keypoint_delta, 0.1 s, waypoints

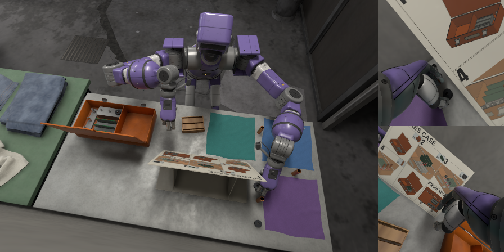R -69 783 425, 0 100 0, -7 0 -100, 32, tips 15 23 124, 24 70 125, 7 71 125, -10 41 66. L 322 903 182, 0 100 0, 24 0 97, 42, tips 15 -18 124, 24 -75 125, 6 -75 125, -10 -40 66. Base. Camera 955, 1 89 46, 100 -1 0

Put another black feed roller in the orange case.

Rt500501500i500499500m500499500r500500500 L500503499499500495501500504t500500500m500500500r501500500 B500500500
